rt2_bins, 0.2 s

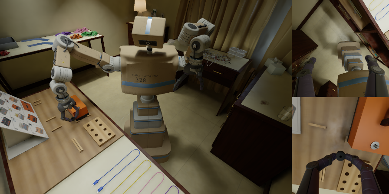R 340 -497 891, 0 0 -100, -76 65 0, 19, tips 0 -17 146, 0 18 146. L 371 173 1113, 0 0 -100, 0 -100 0, 126, tips 0 75 146, 0 -74 147. Base. Camera 965 -116 1556, -77 8 -64, 9 100 2

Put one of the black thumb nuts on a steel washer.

0 126 128 138 128 128 131 248 128 128 128 128 128 128 128 128 128 128 128 128 0 128 128 128 128 128 128 128 128 128
